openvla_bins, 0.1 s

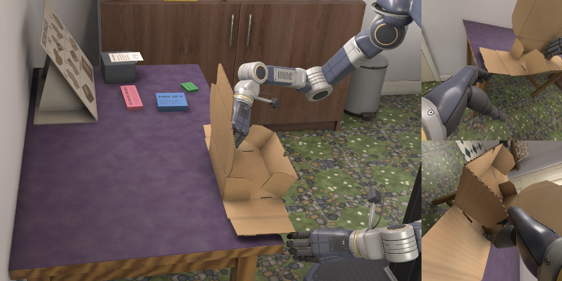R 42 22 1643, -54 77 33, 15 48 -87, 0, tips 14 41 123, 21 54 125, 5 52 124, -13 50 121, -27 50 109. L 247 235 1363, -17 16 97, 98 -3 18, 95, tips 15 8 124, 21 -102 125, 4 -102 126, -13 -103 122, -27 -98 106. Base. Camera 876, 7 -86 -51

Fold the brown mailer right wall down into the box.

128 128 128 128 128 128 0 128 128 128 128 128 128 128 128 128 128 128 128 128 128 128 127 117 124 128 128 128 253 128 128 128 128 129 127 128 128 128 128 128 128 128 128 128 128 128 128
